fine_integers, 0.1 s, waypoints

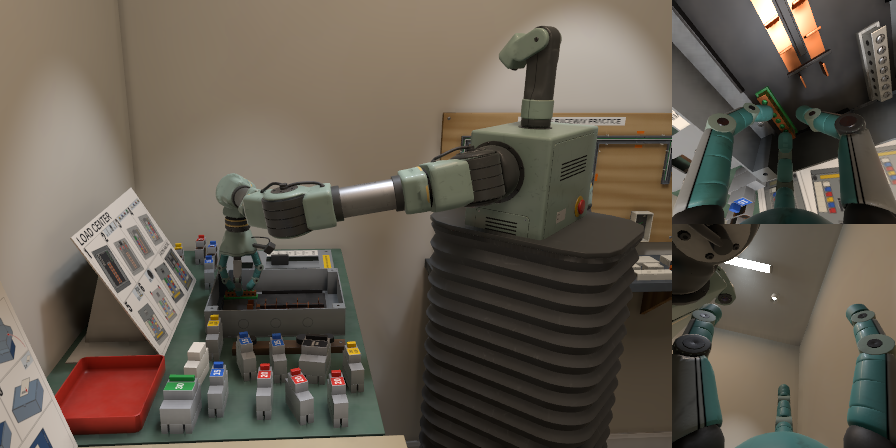R 203 -204 345, -1 15 99, 90 -43 8, 142, tips 0 -82 147, 71 41 147, -71 41 147. L 567 376 49, 1 -1 -100, -70 71 -1, 32, tips 0 24 146, 21 -11 146, -22 -10 146. Base. Camera -471 1223 604, 63 -73 -29, -76 -65 1
20308,-20386,34488,-864,-1610,-20190,14210,0,-8190,14664,7081,4087,14669,-7080,4085,14669,56681,37588,4876,-11926,29003,-129,3184,0,2435,14645,2104,-1054,14587,-2153,-1032,14597,0,0,0

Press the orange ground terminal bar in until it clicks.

20424,-20385,34472,-883,-1557,-20162,14210,0,-8180,14669,7067,4080,14675,-7068,4078,14675,56443,37678,3058,-11961,29082,64,3217,0,2418,14640,2051,-1175,14687,-2018,-1263,14675,-51,-49,8
